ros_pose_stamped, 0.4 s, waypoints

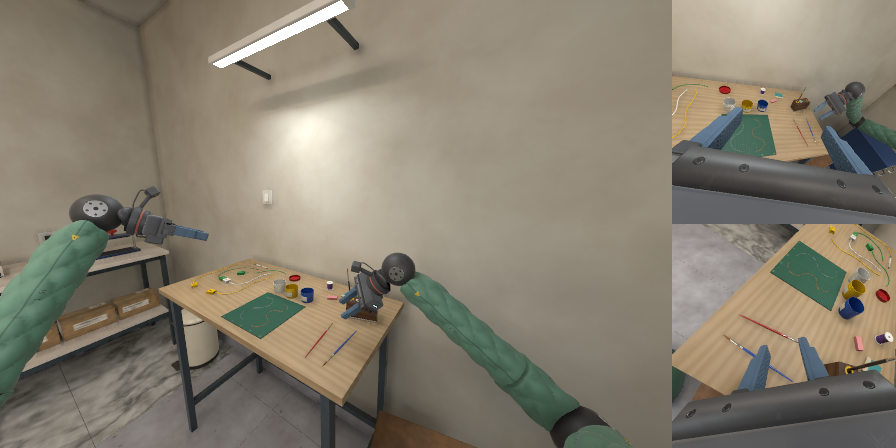R 731 -253 116, 44 56 -70, 89 -20 40, 40. L 857 138 344, 25 -90 -36, -94 -31 13, 110. Camera 151 -31 494, 93 -31 -19, -32 -95 0
right_pose: {position: {x: 0.7308, y: -0.2528, z: 0.1162}, orientation: {x: -0.673, y: -0.629, z: -0.384, w: 0.060}}
right_gripper: {position: 0.0405}
left_pose: {position: {x: 0.8573, y: 0.1384, z: 0.3439}, orientation: {x: 0.689, y: -0.455, z: 0.424, w: 0.372}}
left_gripper: {position: 0.1100}

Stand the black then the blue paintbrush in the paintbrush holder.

right_pose: {position: {x: 0.7105, y: -0.2266, z: 0.0919}, orientation: {x: -0.601, y: -0.765, z: -0.229, w: 0.034}}
left_pose: {position: {x: 0.8571, y: 0.1385, z: 0.3440}, orientation: {x: 0.689, y: -0.455, z: 0.425, w: 0.372}}
